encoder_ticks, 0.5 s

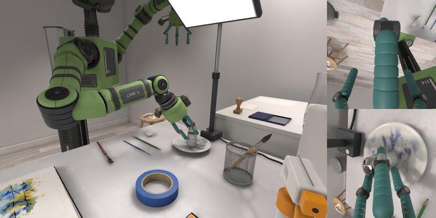R joints 24 61 -31 120 54 -65 47, 504 -256 67, 54 23 -81, 1 -96 -27, 40. L joints 143 9 -119 70 -36 95 -130, 455 36 404, 0 0 -100, 0 -100 0, 102. Torso joints 656. Camera 430 -883 336, -4 96 -27, 100 5 0
2316,2747,1700,3414,2660,1304,2582,40,3672,2149,692,2847,1636,3130,567,102,656

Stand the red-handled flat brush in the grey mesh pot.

2310,2747,1699,3413,2655,1310,2582,82,3672,2149,692,2848,1636,3130,567,102,656
